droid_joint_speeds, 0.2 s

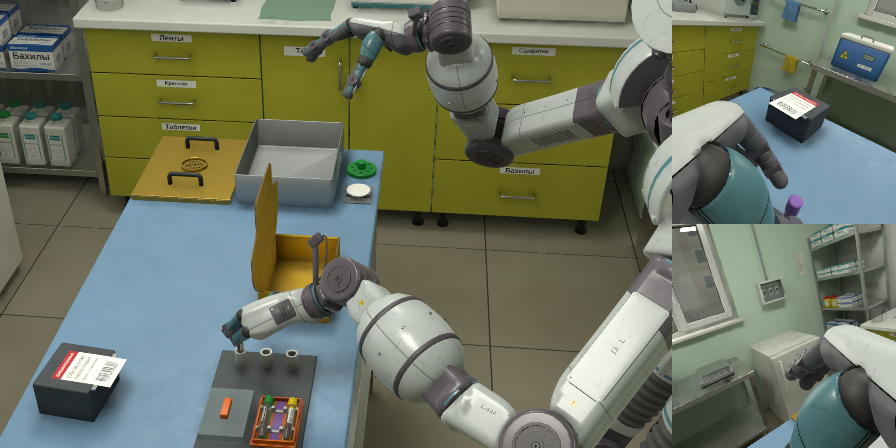R joints 59 34 -16 132 14 -102 89, 692 -232 470, 69 36 -63, 61 -76 23, 119, tips 21 -14 152, 30 130 154, 6 130 155. L joints 55 38 -50 104 11 -65 114, 820 138 113, 50 -50 -71, -71 -70 0, 17, tips 21 -32 153, 22 -86 154, 9 -54 93. Torso joints 533. Base. Camera 511 1496 1247, 8 -83 -55, -100 -10 0

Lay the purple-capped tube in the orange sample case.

[0.00, 0.00, 0.00, 0.00, 0.00, 0.00, 0.00, 0.00, 0.000, 0.000, 0.000, 0.000, 0.000, 0.000, 0.000, 0.000, 0.000, -0.01, -0.10, -0.02, -0.13, -0.07, 0.05, 0.00, 0.90, 0.000, -0.010, 0.000, 0.001, 0.011, 0.000, 0.000, 0.000, 0.000, 0.000, 0.000, 0.000, 0.00]
